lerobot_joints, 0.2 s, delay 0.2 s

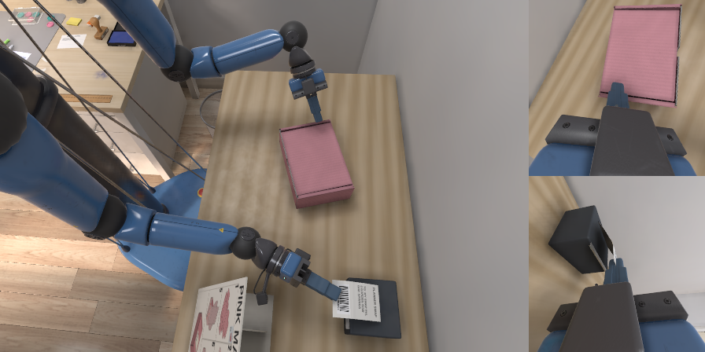R joints 8 -11 90 -108 -24 20, 543 -366 852, 86 -50 -5, 5 -1 100, 0. L joints 4 8 98 38 -87 -85, 551 108 854, 30 -60 -74, -95 -17 -25, 0. Torso joints 659. Base. Camera 430 -447 1591, -4 45 -89, 100 -1 -5
{"right_j1.pos": 7.9, "right_j2.pos": -10.8, "right_j3.pos": 89.9, "right_j4.pos": -108.1, "right_j5.pos": -23.7, "right_j6.pos": 19.9, "right_grip.pos": 0, "left_j1.pos": 3.6, "left_j2.pos": 8.2, "left_j3.pos": 97.5, "left_j4.pos": 38.1, "left_j5.pos": -87.0, "left_j6.pos": -84.6, "left_grip.pos": 0, "t1.pos": 659.1, "forward.pos": 0.0, "left.pos": 0.0, "turn_left.pos": 0.0}

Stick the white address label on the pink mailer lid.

{"right_j1.pos": 7.5, "right_j2.pos": -11.5, "right_j3.pos": 92.8, "right_j4.pos": -101.2, "right_j5.pos": -23.4, "right_j6.pos": 12.2, "right_grip.pos": 0, "left_j1.pos": 3.6, "left_j2.pos": 8.3, "left_j3.pos": 97.5, "left_j4.pos": 38.1, "left_j5.pos": -87.0, "left_j6.pos": -84.6, "left_grip.pos": 0, "t1.pos": 659.0, "forward.pos": -0.1, "left.pos": 0.0, "turn_left.pos": 0.0}
